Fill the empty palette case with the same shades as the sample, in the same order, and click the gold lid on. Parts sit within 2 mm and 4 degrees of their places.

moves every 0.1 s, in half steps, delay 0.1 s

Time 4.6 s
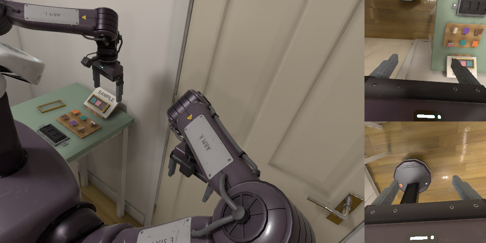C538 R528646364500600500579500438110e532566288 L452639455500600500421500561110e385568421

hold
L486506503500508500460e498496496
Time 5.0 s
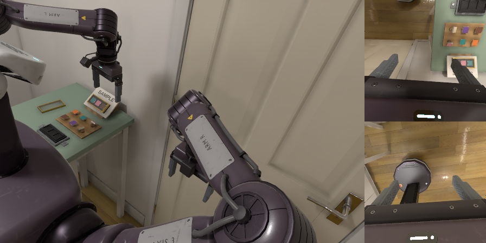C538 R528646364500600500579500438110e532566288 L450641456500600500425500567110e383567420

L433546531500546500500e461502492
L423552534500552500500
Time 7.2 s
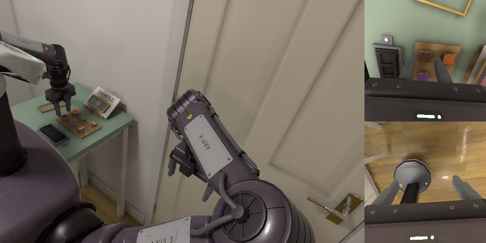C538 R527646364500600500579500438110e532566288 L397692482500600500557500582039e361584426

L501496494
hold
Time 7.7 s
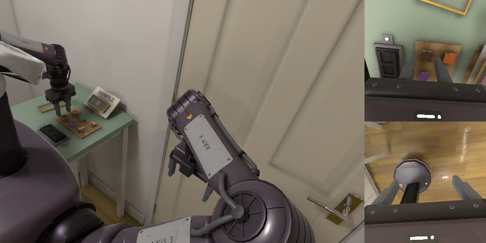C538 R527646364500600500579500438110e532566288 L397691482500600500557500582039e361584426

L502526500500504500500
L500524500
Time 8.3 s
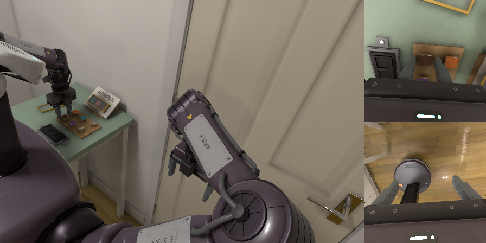C538 R527646364500600500579500438110e532566288 L398697482500600500558500581039e362586427

hold
L502498498500500500484
hold
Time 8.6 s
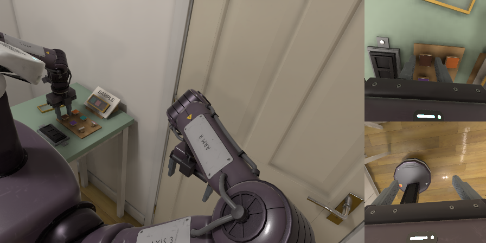C538 R527646364500600500579500438110e532566288 L398697482500600500558500581039e362586427

hold
hold
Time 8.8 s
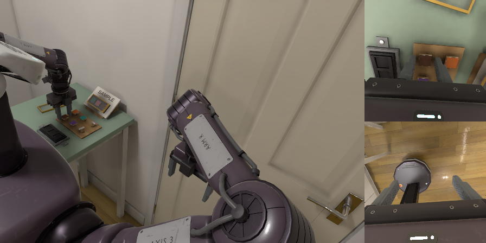C538 R527646364500600500579500438110e532566288 L398697482500600500558500581031e362586428

hold
hold
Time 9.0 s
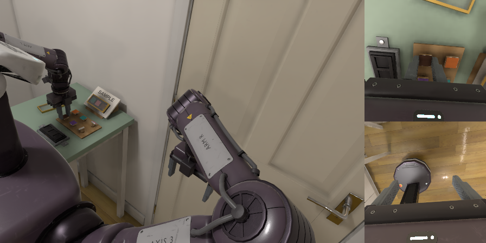C538 R527646364500600500579500438110e532566288 L398697482500600500558500581026e362586428

L500496496500500500496
L499486492
L500474482
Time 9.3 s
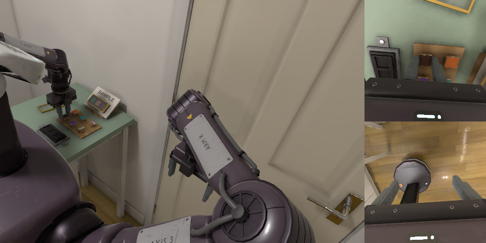C538 R527646364500600500579500438110e532566288 L398696482500600500558500581025e362586427

L505468453
L510472425
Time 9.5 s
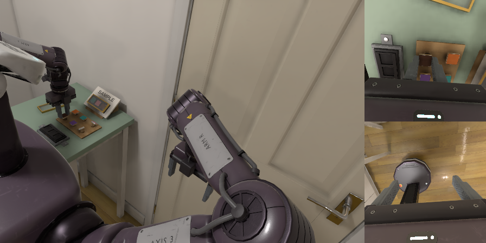C538 R527646364500600500579500438110e532566288 L398692477500600500558500581025e359584424

L509482413
L509494409
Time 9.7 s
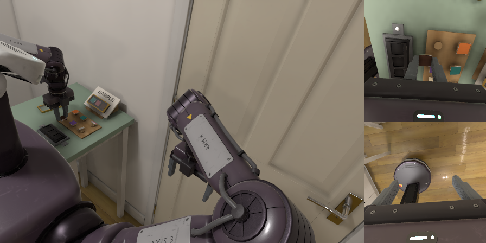C538 R527646364500600500579500438110e532566288 L399690468500600500558500581025e354583420

L509506415
L510514427e485502488
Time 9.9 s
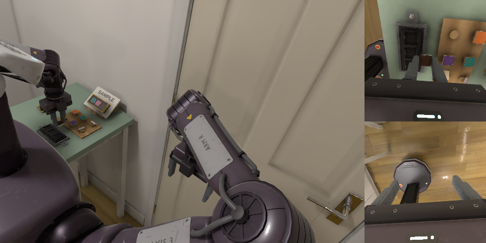C538 R527646364500600500579500438110e532566288 L400691458500600500558500581025e350584417

L507516449
L503514472
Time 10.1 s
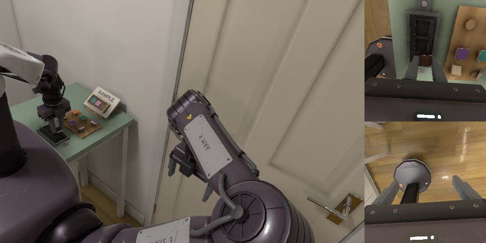C538 R527646364500600500579500438110e532566288 L401693453500600500558500581025e349584416

L501508486
hold
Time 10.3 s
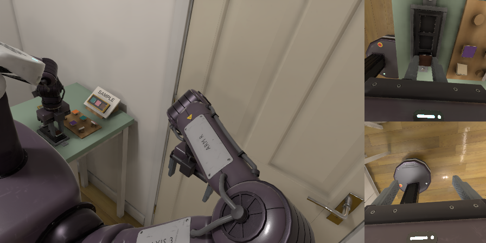C538 R527646364500600500579500438110e532566288 L401694451500600500558500581025e348584417

L500498498
hold
hold
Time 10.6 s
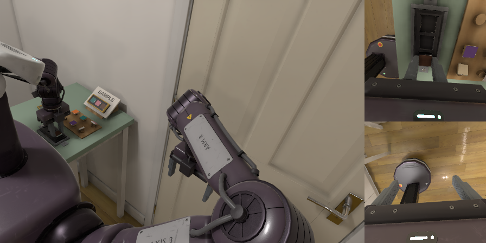C538 R527646364500600500579500438110e532566288 L401694451500600500558500581025e348584417

L500502498
L500508498
L500508496
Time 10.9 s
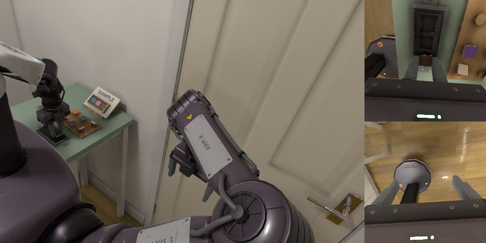C538 R527646364500600500579500438110e532566288 L401695451500600499558500581025e349585417

L500506498
L500506498
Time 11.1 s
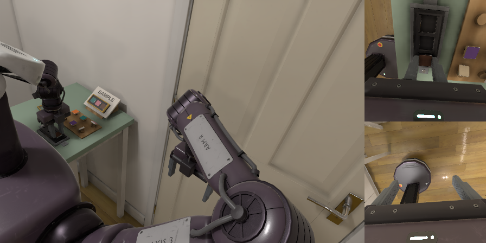C538 R527646364500600500579500438110e532566288 L401696451500600500558500581025e349585418

L500504498
hold
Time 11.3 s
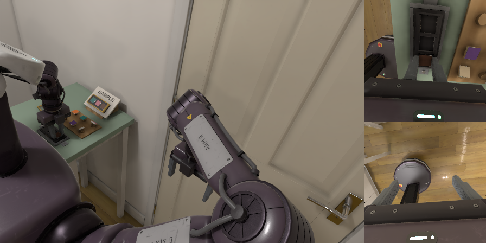C538 R527646364500600500579500438110e532566288 L401697451500600499558501581025e349586418

hold
L500498496502500500514
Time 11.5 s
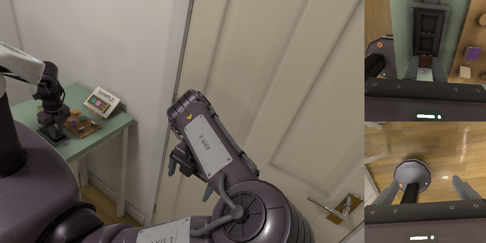C538 R527646364500600500579500438110e532566288 L401697451500600499558500581025e349586418

hold
L500498498
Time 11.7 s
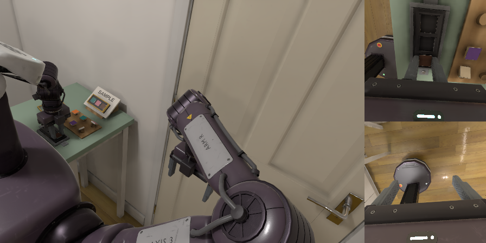C538 R527646364500600500579500438110e532566288 L402697451500600500558500581027e348586418

hold
L500496498500502500500
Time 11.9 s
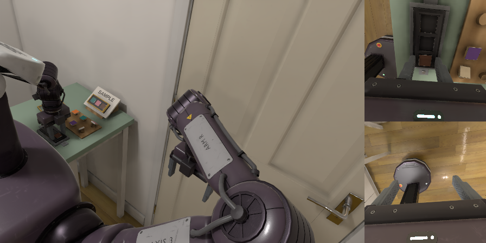C538 R527646364500600500579500438110e532566288 L402697451500600500558500581039e349586418

L502490500500510500500
L506482503498520500500
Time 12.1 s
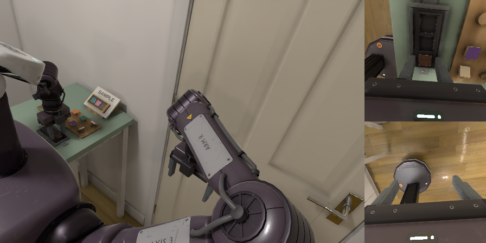C538 R527646364500600500579500438110e532566288 L402696451500600500561500579039e349585418

L522474518498540498500
L535472530498558496500
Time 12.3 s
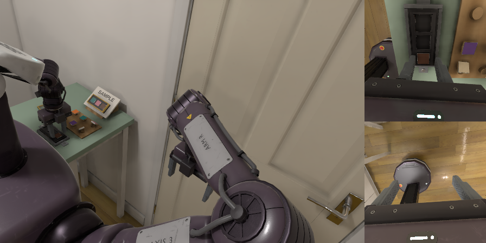C538 R527646364500600500579500438110e532566288 L404694453501600499571500570039e351583418

L544476538496564496500
L547482541496564498500
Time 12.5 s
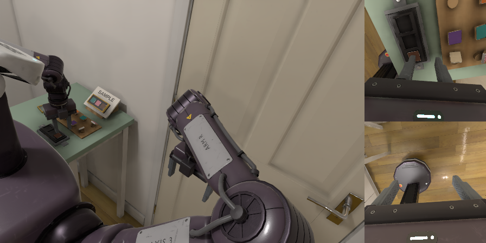C538 R527646364500600500579500438110e532566288 L409691458501600497586500550039e357581421

L549488541498564498500
L549492541498566498500
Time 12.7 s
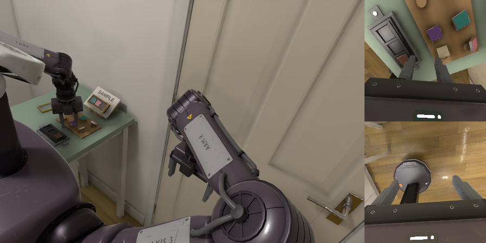C538 R527646364500600500579500438110e532566288 L414690463501600496596501527039e365578424

L549494541496566498500e566508533
L549496541496564498500e554528539
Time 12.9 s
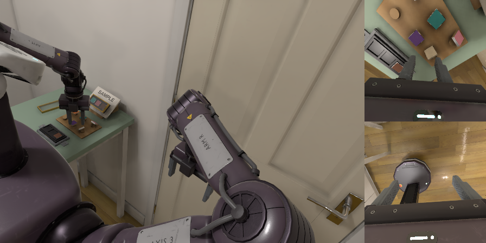C538 R528646364500600500579500438110e532566288 L420689468500600494600501502039e373578427

L547500541496564500500e556532536
L545502542498564500500e564530532
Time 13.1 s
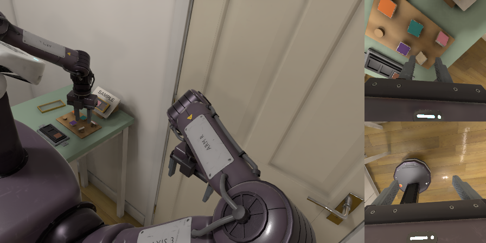C538 R527646364500600500579500438110e532566288 L425689472498600492597500477039e378582431

L544506540498562500500e565528525
L540508532498554500500e563528522
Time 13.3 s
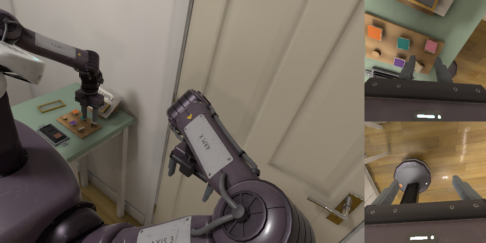C538 R527646364500600500579500438110e532566288 L430690477496600492589500455039e385585433

L526508521498538500500e548522515
L511508511500524500500e533514509
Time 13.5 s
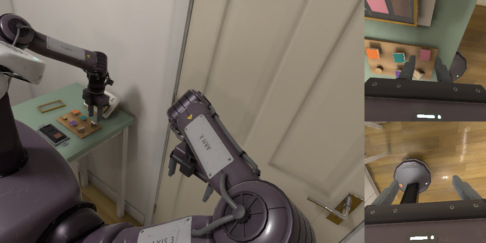C538 R528646364500600500579500438110e532566288 L434692480494599491581500442039e390587435

L502504504500512500500
hold
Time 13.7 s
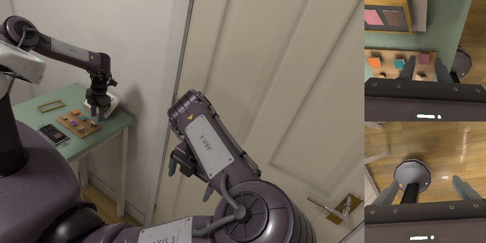C538 R528646364500600500579500438110e532566288 L434692481493599491578500437039e392588435

hold
hold
L498514496496496504500
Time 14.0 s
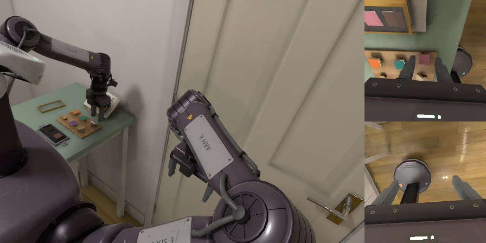C538 R527646364500600500579500438110e532566288 L434692481494599491578500437039e392588435

L496528496493492507500
L496526498
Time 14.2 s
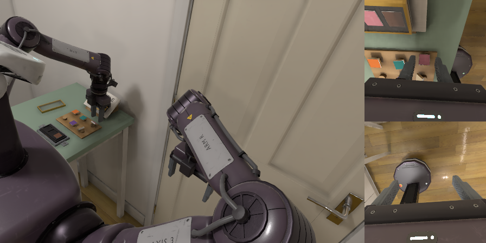C538 R527646364500600500579500438110e532566288 L434695481492599489579500439039e395590436

L498514498
L498504496
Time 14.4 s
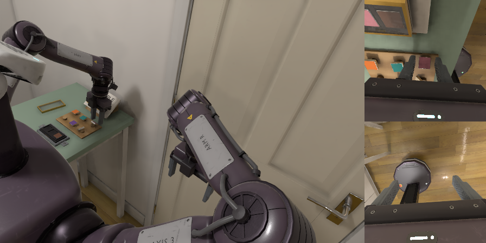C538 R528646364500600500579500438110e532566288 L434697481491599488580500440039e395591437

L497500494500500500500
hold
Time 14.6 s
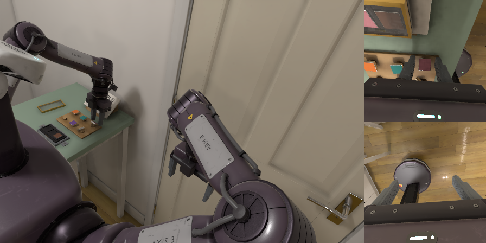C538 R527646364500600500579500438110e532566288 L433698481491599488580500440039e395591437

L500498498
L500498498500500500483
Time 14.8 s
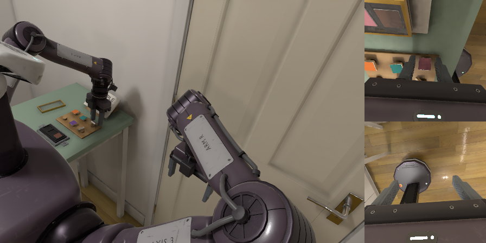C538 R527646364500600500579500438110e532566288 L433698480491599488580500440039e395591437

hold
hold
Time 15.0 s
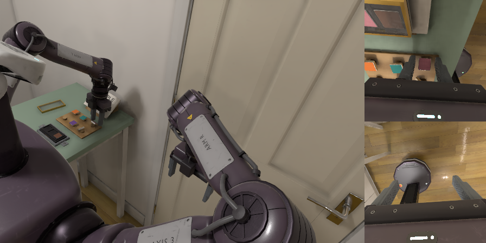C538 R528646364500600500579500438110e532566288 L433698480491599488580500440039e395591437

hold
hold
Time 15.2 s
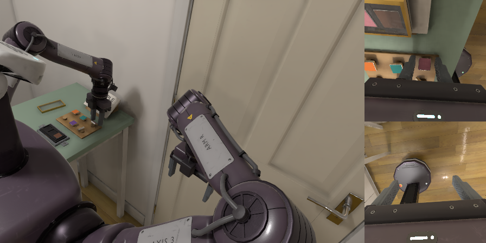C538 R527646364500600500579500438110e532566288 L433698480491599488580500440026e395591437

hold
hold
L498490498500500500496
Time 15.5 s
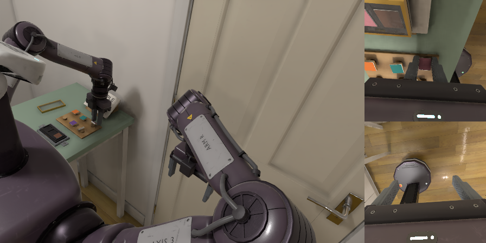C538 R527646364500600500579500438110e532566288 L433698480491599488580500440025e395591437

L494482497
L483474488504492498500
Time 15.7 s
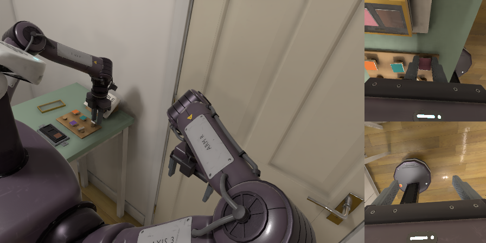C538 R528646364500600500579500438110e532566288 L433696480491599487580500440025e395590436

L470468479508482495500
L459472474515466492500
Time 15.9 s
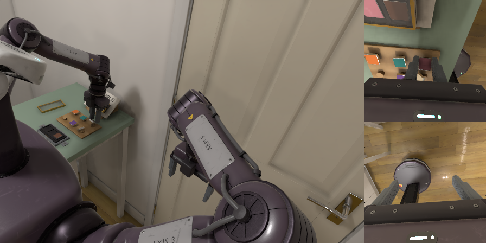C538 R528646364500600500579500438110e532566288 L430693478493599490584500446025e387587435

L453480473523452490500
L453486471527446489500
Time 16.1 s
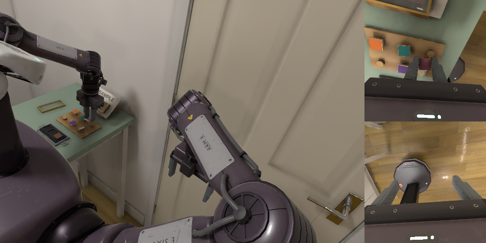C538 R527646364500600500579500438110e532566288 L425690476499600498592501462025e374587432

L455490471527444493500e397528473
L455494471528444495500e417532475
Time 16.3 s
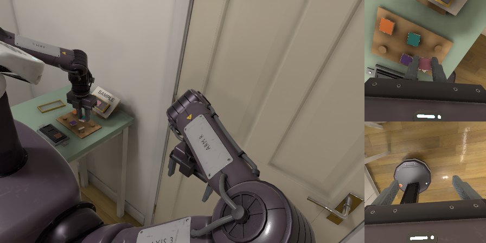C538 R527646364500600500579500438110e532566288 L419689472501600509598500483025e361590429

L455496471528446499500e437528476
L455498471528446503500
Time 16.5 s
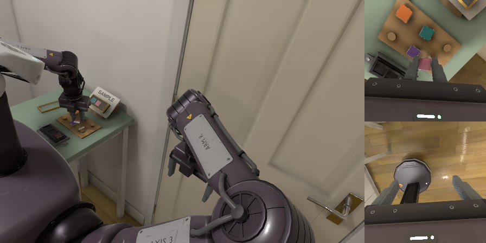C538 R527646364500600500579500438110e532566288 L415689470500598519600500503025e353593426

L453500471527444505500
L455500471527444509500e516474500
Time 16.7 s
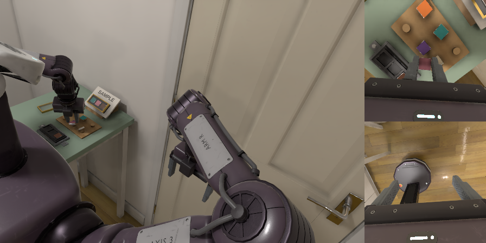C538 R527646364500600500579500438110e532566288 L409689467493596529597500525025e350595424

L453502471527444511500e553440507
L453504471526444513500e590424513
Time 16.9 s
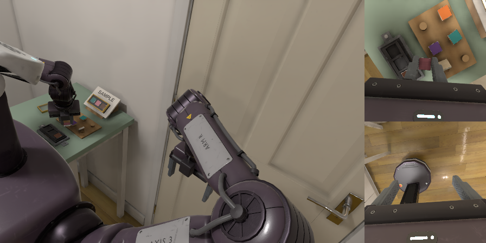C538 R527646364500600500579500438110e532566288 L404690464482592536590500544025e355589425

L455506471522444516500e609438521
L459510472520448518500e604472529
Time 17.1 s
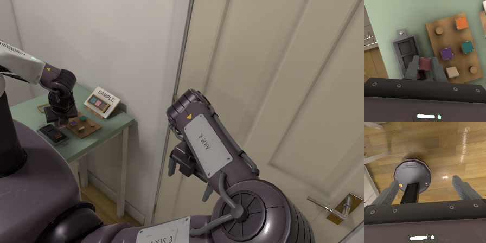C538 R527646364500600500579500438110e532566289 L399691461469587539578500562025e366582427

L463512476518454516500e589498529
L472510485511466513500
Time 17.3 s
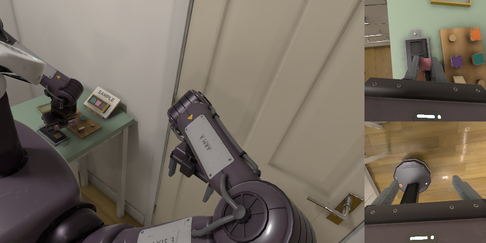C538 R528646364500600500579500438110e532566288 L395692458456582538566500575025e376582430

L485508492507480507500
L493504495502490504500
